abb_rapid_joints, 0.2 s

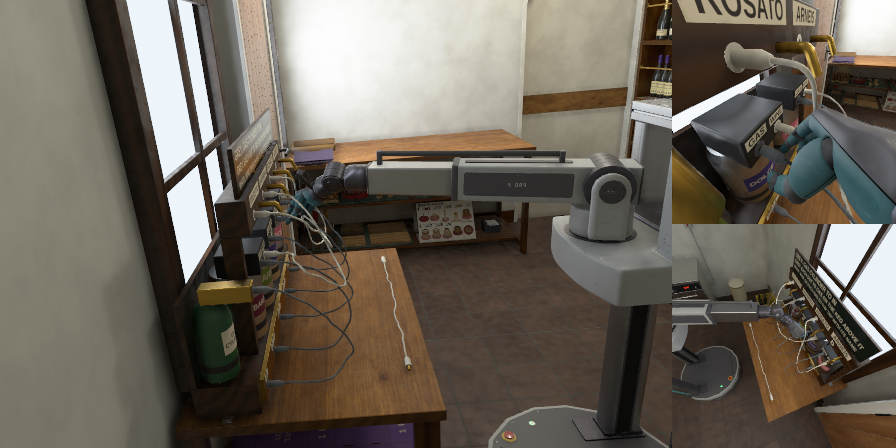R joints 17 91 205 -28 -44 90, 860 -294 297, 64 9 -76, 15 -99 1, 13, tips 15 25 122, 15 70 123, 6 36 87, -8 31 77, -18 32 70. Torso joints 686. Base. Camera 686 1161 798, 2 -94 -34, -100 1 -8
MoveAbsJ [17.3,91.1,204.7,-27.6,-43.9,89.8], vmax, fine, tool0;
g_MoveTo 13.1;
Set_thumb [15.1,25.2,122.2];
Set_index [15.4,70.4,122.6];
Set_middle [6.0,36.4,86.7];
Set_ring [-8.2,30.8,77.3];
Set_little [-18.5,32.3,69.9];
Set_torso [685.9];
Set_base [0.0,0.0,0.0];

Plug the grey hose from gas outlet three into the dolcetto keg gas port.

MoveAbsJ [18.3,91.2,199.3,-23.3,-44.1,82.9], vmax, fine, tool0;
g_MoveTo 12.4;
Set_thumb [15.2,25.7,122.2];
Set_index [15.4,69.7,123.5];
Set_middle [5.8,36.4,86.4];
Set_ring [-8.3,30.8,76.8];
Set_little [-18.0,32.5,70.2];
